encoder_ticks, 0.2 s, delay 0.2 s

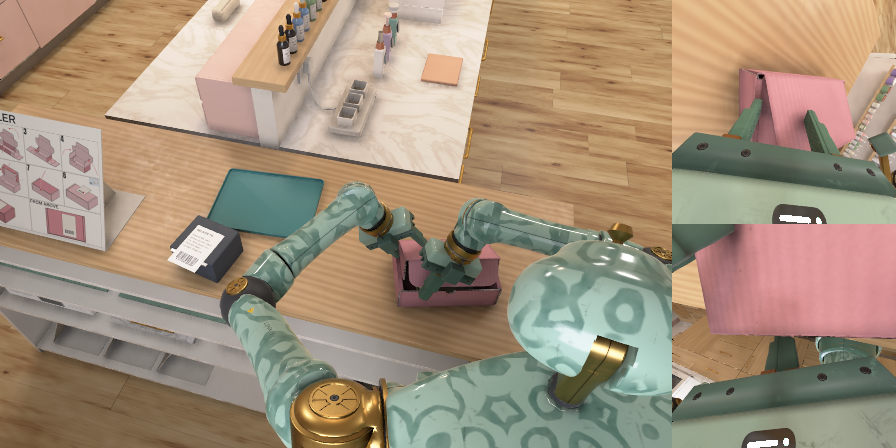R joints 77 15 -80 88 114 -86 97, 447 56 92, -18 44 -88, -12 -90 -42, 0. L joints 72 32 -68 84 109 -76 61, 563 77 96, 10 -57 -82, -7 -82 57, 60. Torso joints 299. Base. Camera -132 233 1007, 64 0 -76, -2 -100 -2
2925,2224,1140,3050,3342,1068,3152,0,2862,2417,1269,3003,3290,1183,2743,60,299,0,0,2048

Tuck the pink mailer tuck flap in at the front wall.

2917,2254,1122,3159,3074,1144,3186,0,2844,2413,1265,2994,3284,1192,2726,60,298,0,0,2048
